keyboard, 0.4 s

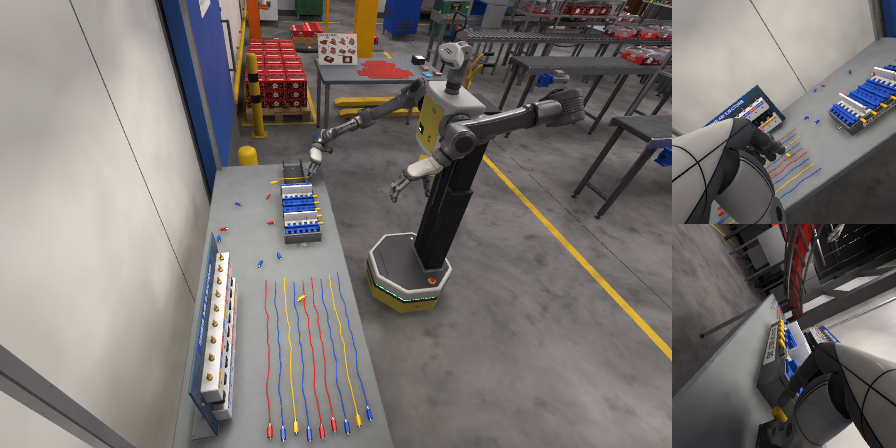R -89 1015 1479, -42 83 -38, 17 -34 -93, 10, tips 16 32 134, 17 69 136, 7 47 80, -11 43 71. L 287 663 888, 0 100 0, 99 0 16, 104, tips 9 10 133, 25 -112 135, 6 -113 135, -11 -113 131. Base. Camera 1066, 4 68 74, 100 -5 0

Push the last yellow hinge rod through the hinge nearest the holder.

R> a1 f2 x6 thumb 1 4 0 index 0 -6 0
